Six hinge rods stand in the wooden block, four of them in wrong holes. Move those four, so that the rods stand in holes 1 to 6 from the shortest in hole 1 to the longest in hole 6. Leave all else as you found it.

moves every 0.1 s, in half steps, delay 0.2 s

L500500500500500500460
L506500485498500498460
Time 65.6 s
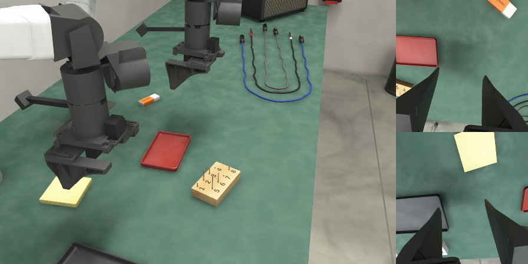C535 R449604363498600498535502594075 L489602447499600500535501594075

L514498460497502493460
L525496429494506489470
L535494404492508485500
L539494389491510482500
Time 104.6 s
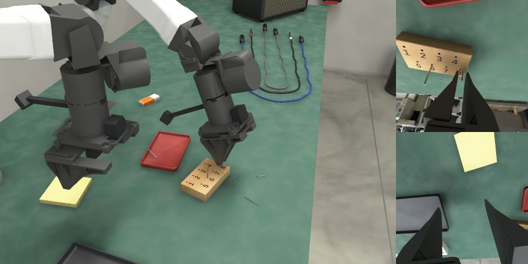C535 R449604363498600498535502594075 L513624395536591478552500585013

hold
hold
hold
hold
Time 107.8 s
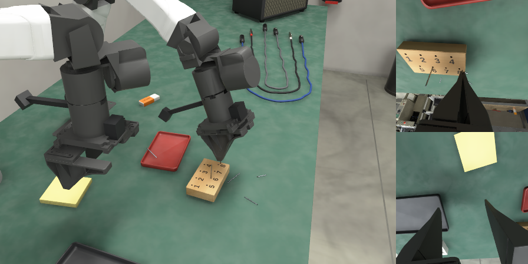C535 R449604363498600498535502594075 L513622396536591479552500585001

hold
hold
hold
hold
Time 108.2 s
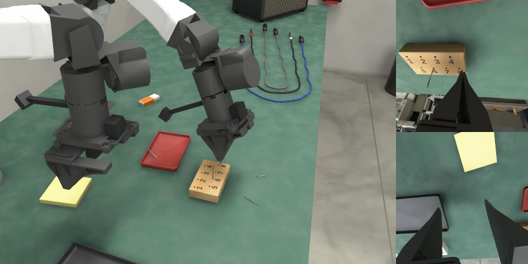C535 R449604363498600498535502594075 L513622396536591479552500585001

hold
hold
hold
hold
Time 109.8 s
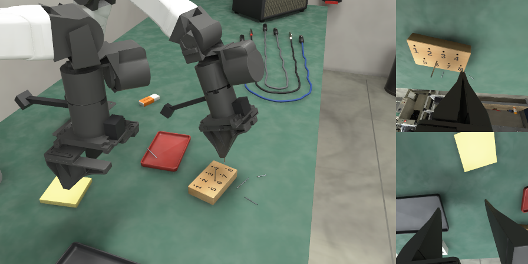C535 R449604363498600498535502594075 L514617393534592479552500585001

L446506453508500515500
L467510450506500511500
L482512459505500507500
L492512471503500505500
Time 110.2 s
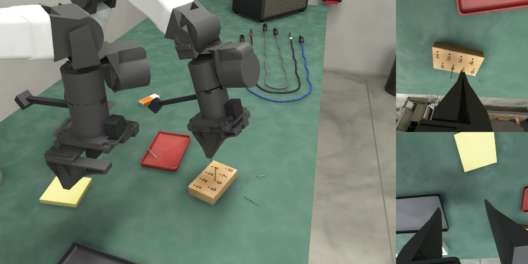C535 R449604363498600498535502594075 L505616387525595483552501585001

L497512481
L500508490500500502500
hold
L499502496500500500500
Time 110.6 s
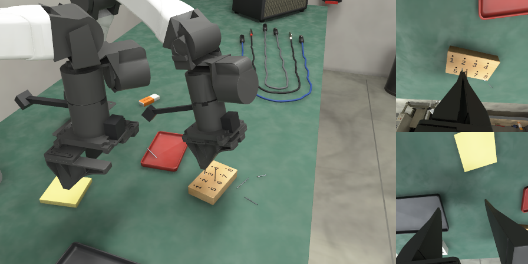C535 R449604363498600498535502594075 L503618383523596484552501585001

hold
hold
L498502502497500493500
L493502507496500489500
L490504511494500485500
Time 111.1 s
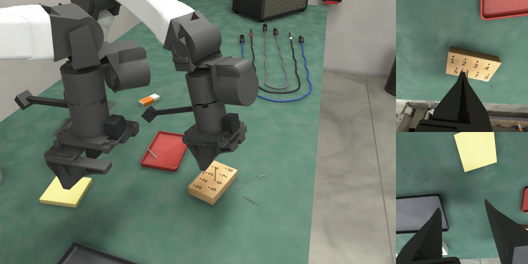C535 R449604363498600498535502594075 L503618382523596484552501585001

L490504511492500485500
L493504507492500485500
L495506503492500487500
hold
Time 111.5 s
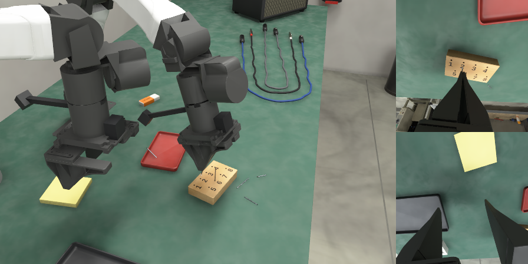C535 R449604363498600498535502594075 L502619384531593481552500585001

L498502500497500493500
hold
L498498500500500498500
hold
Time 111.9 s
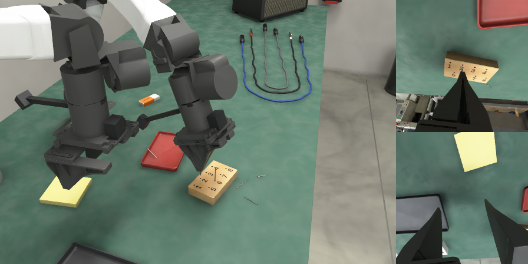C535 R449604363498600498535502594075 L502620384535591478552500585001

hold
L502500500500502498500
L502504500500504498500
L500510500
L496516501500502498500
hold
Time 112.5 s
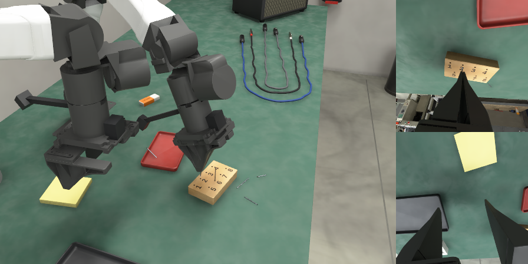C535 R449604363498600498535502594075 L502620385535591478553500585001

L497508504
hold
hold
hold
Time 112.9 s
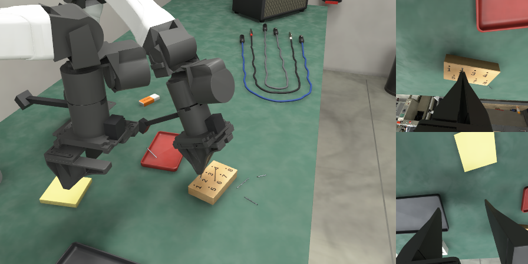C535 R449604363498600498535502594075 L502622385536591478553500585001

L498506502
L498510502500502498500
L499512504
L499516504
L496516501500500500500
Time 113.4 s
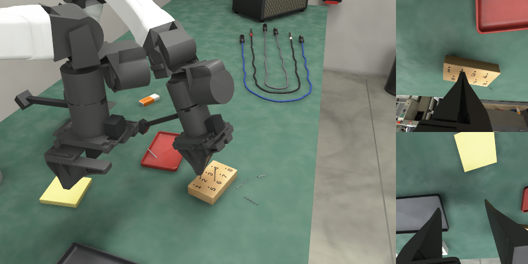C535 R449604363498600498535502594075 L502623385537590477554499584001

hold
hold
hold
L495522509507500509500
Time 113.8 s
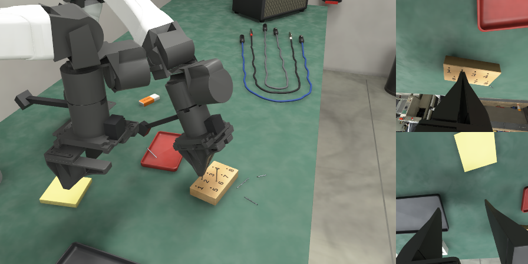C535 R449604363498600498535502594075 L502623384538589476554500584001

L494528511508498513500
L493528509510500514500
L493528509
hold
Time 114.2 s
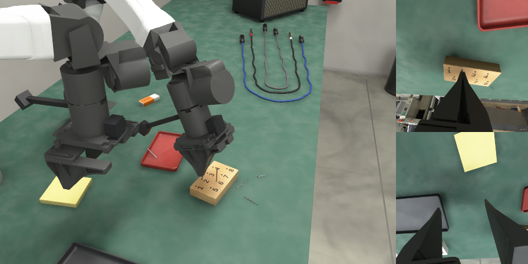C535 R449604363498600498535502594075 L503623384536590477554500584001

L493528509505498509500
hold
hold
hold
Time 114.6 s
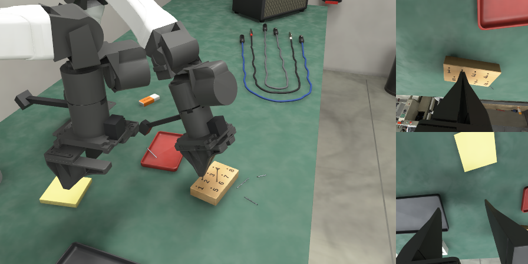C535 R449604363498600498535502594075 L503623384535591477553500585001

L490534513
L488540512
hold
hold
hold
